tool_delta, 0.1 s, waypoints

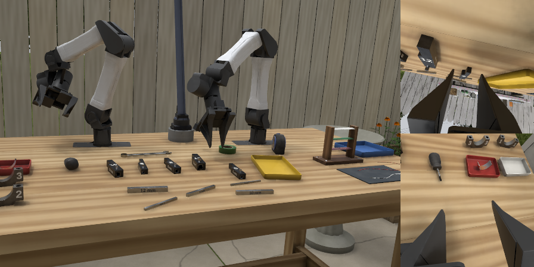R -461 217 1251, -1 63 -78, -86 -40 -31, 75. L 68 308 1249, 20 74 -65, 94 4 34, 41. Camera 360, 1 21 98, 100 -5 0

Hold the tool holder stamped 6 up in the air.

L471510524502500502501
